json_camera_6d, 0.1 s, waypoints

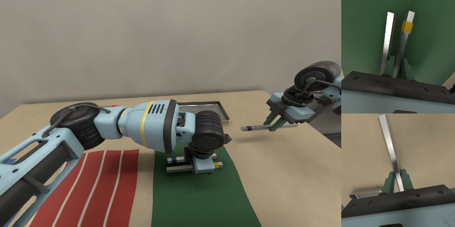R 399 49 455, 0 73 69, 11 68 -72, 21. L 86 190 409, 0 73 69, 10 68 -72, 21. Base. Head 0 43. Camera 1286, 0 -73 -68
{"right": {"position": [0.399, 0.049, 0.455], "rotation": [0.994, -0.071, 0.077, 0.105, 0.684, -0.721], "gripper": 0.021}, "left": {"position": [0.086, 0.190, 0.409], "rotation": [0.995, -0.069, 0.071, 0.099, 0.682, -0.725], "gripper": 0.021}, "base": [0.000, 0.000, 0.000], "head": [-0.001, 0.752]}

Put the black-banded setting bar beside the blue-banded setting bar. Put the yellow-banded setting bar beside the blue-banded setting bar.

{"right": {"position": [0.399, 0.048, 0.456], "rotation": [0.994, -0.073, 0.079, 0.108, 0.685, -0.721], "gripper": 0.000}, "left": {"position": [0.086, 0.191, 0.408], "rotation": [0.995, -0.068, 0.077, 0.103, 0.685, -0.722], "gripper": 0.026}, "base": [0.000, 0.000, 0.000], "head": [-0.001, 0.755]}
